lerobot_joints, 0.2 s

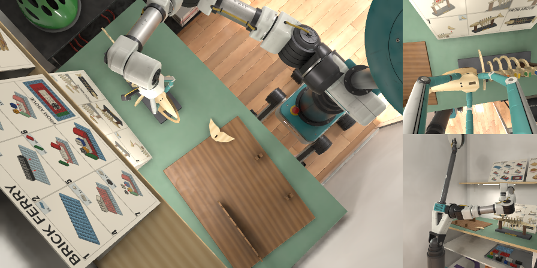R joints 134 71 -90 91 -81 114 -28, 543 -410 176, 0 0 -100, -65 -76 0, 47, tips 0 -31 199, 25 14 199, -27 14 199. Torso joints 130. Base. Camera 624 -103 1468, -8 -9 -99, -73 68 0
{"j1.pos": 134.5, "j2.pos": 71.2, "j3.pos": -90.0, "j4.pos": 91.1, "j5.pos": -81.0, "j6.pos": 114.4, "j7.pos": -27.7, "grip.pos": 27, "thumb_x.pos": 0.0, "thumb_y.pos": -30.9, "thumb_z.pos": 198.9, "index_x.pos": 25.3, "index_y.pos": 14.2, "index_z.pos": 199.2, "middle_x.pos": -26.9, "middle_y.pos": 14.4, "middle_z.pos": 199.2, "t1.pos": 129.9, "forward.pos": 0.0, "left.pos": 0.0, "turn_left.pos": 0.0}

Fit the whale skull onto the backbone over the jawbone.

{"j1.pos": 134.3, "j2.pos": 71.2, "j3.pos": -90.0, "j4.pos": 90.9, "j5.pos": -80.9, "j6.pos": 114.2, "j7.pos": -26.6, "grip.pos": 19, "thumb_x.pos": 0.0, "thumb_y.pos": -24.0, "thumb_z.pos": 197.9, "index_x.pos": 18.0, "index_y.pos": 8.7, "index_z.pos": 197.2, "middle_x.pos": -19.4, "middle_y.pos": 8.4, "middle_z.pos": 197.2, "t1.pos": 129.9, "forward.pos": 0.0, "left.pos": -0.1, "turn_left.pos": 0.0}
